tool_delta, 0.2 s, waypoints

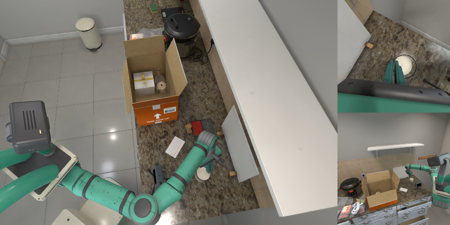R 217 1111 215, 17 94 -30, -87 0 -49, 6. Camera 1240, 0 89 46, 100 0 0

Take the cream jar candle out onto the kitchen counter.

R497493530501500497494
